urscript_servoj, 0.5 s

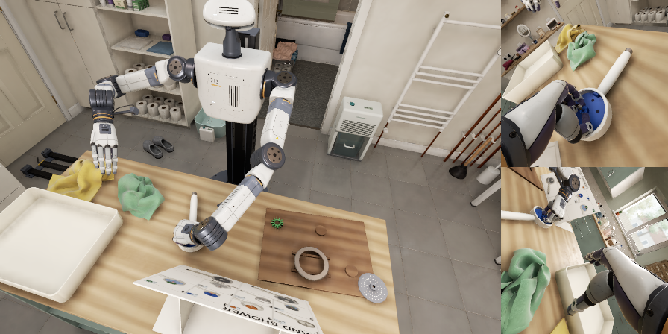R joints 35 69 -22 122 69 -58 -7, 539 -291 193, 40 -6 -91, 69 68 26, 96, tips 15 -12 123, 21 106 124, 4 106 125, -13 107 122, -28 104 102. L joints 71 5 -59 29 97 -86 -81, 643 33 20, -13 -5 -99, 17 98 -8, 5, tips 17 -32 106, 18 -60 109, 7 -44 68, -10 -41 60, -21 -40 54. Torso joints 631. Base. Camera 1016 312 845, -67 -15 -73, -25 97 4
servoj([0.6057, 1.2106, -0.3827, 2.1244, 1.2064, -1.0043, -0.1212]) # right
rq_move(0) # right
set_thumb([0.015, -0.012, 0.123]) # right
set_index([0.021, 0.106, 0.124]) # right
set_middle([0.004, 0.106, 0.125]) # right
set_ring([-0.013, 0.107, 0.122]) # right
set_little([-0.028, 0.104, 0.102]) # right
servoj([1.2427, 0.0831, -1.0237, 0.5051, 1.6992, -1.5092, -1.4052]) # left
rq_move(242) # left
set_thumb([0.017, -0.032, 0.106]) # left
set_index([0.018, -0.060, 0.109]) # left
set_middle([0.007, -0.044, 0.068]) # left
set_ring([-0.010, -0.041, 0.060]) # left
set_little([-0.021, -0.040, 0.054]) # left
set_torso([0.631])
set_base([0.000, 0.000, 0.0000])

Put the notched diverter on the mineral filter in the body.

servoj([0.6064, 1.2104, -0.3828, 2.1252, 1.2059, -1.0054, -0.1203]) # right
servoj([1.2525, 0.1039, -1.0156, 0.5588, 1.6992, -1.5245, -1.3614]) # left
rq_move(224) # left
set_thumb([0.017, -0.028, 0.106]) # left
set_index([0.018, -0.064, 0.109]) # left
set_little([-0.021, -0.040, 0.055]) # left
set_base([0.000, 0.000, -0.0001])
